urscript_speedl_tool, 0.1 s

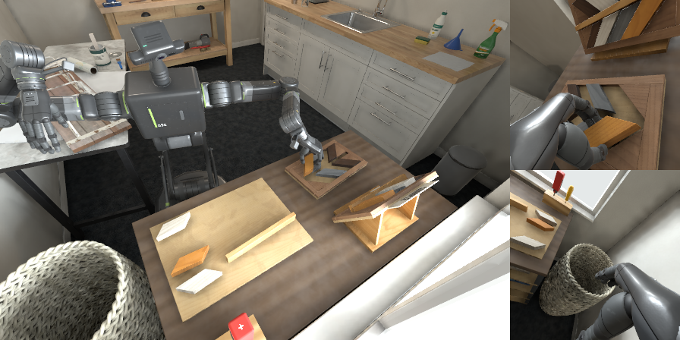R -578 479 571, 0 100 0, 26 0 -97, 96, tips 15 -12 123, 21 106 124, 4 106 125, -13 107 122, -28 104 102. L 257 739 739, 2 100 2, -99 2 12, 33, tips 14 -22 124, 24 -70 125, 6 -70 126, -10 -43 56, -22 -42 50. Base. Camera 794, 2 73 68, 100 -3 0

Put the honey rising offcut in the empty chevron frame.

speedl(in_tool([0.000, 0.000, 0.000, 0.00, 0.00, 0.00]), a=5) # right
rq_move(0) # right
set_thumb([0.000, 0.000, 0.000]) # right
set_index([0.000, 0.000, 0.000]) # right
set_middle([0.000, 0.000, 0.000]) # right
set_ring([0.000, 0.000, 0.000]) # right
set_little([0.000, 0.000, 0.000]) # right
speedl(in_tool([-0.005, 0.002, 0.027, 0.00, 0.00, 0.00]), a=5) # left
rq_move(207) # left
set_thumb([0.000, 0.000, 0.000]) # left
set_index([0.000, 0.000, 0.000]) # left
set_middle([0.000, 0.000, 0.000]) # left
set_ring([0.000, 0.000, 0.000]) # left
set_little([0.000, 0.000, 0.000]) # left
set_base([0.000, 0.000, 0.00])
